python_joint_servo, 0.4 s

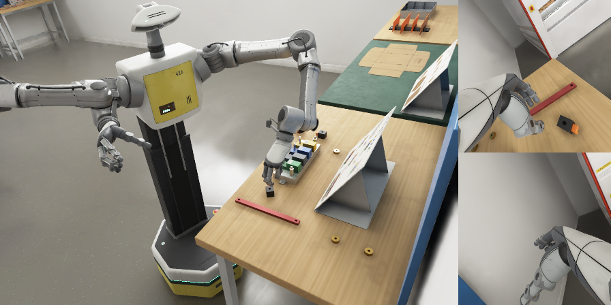R joints -53 114 68 144 -152 70 -12, 530 -325 434, 86 42 -31, 48 -86 17, 104, tips 9 -10 133, 25 112 135, 7 113 135, -11 113 131. L joints 86 60 -109 97 -51 23 134, 587 124 117, -1 -1 -100, -35 94 0, 39, tips 14 -23 134, 25 -78 135, 7 -79 135, -11 -43 71. Torso joints 808. Base. Camera 1334 -508 935, -70 43 -57, 58 81 -11
right.servo_j([-0.919, 1.992, 1.191, 2.515, -2.645, 1.229, -0.203])
right.gripper.move(0.104)
right.move_thumb(0.009, -0.010, 0.133)
right.move_index(0.025, 0.112, 0.135)
right.move_middle(0.007, 0.113, 0.135)
right.move_ring(-0.011, 0.113, 0.131)
left.servo_j([1.507, 1.055, -1.905, 1.693, -0.885, 0.402, 2.330])
left.gripper.move(0.039)
left.move_thumb(0.014, -0.023, 0.134)
left.move_index(0.025, -0.078, 0.135)
left.move_middle(0.007, -0.079, 0.135)
left.move_ring(-0.011, -0.043, 0.071)
torso.move(0.808)
base.move(0.000, 0.000, 0.000)

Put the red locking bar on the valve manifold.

right.servo_j([-0.918, 1.991, 1.192, 2.518, -2.644, 1.229, -0.203])
left.servo_j([1.510, 0.857, -1.938, 1.558, -0.884, 0.339, 2.392])
left.gripper.move(0.040)
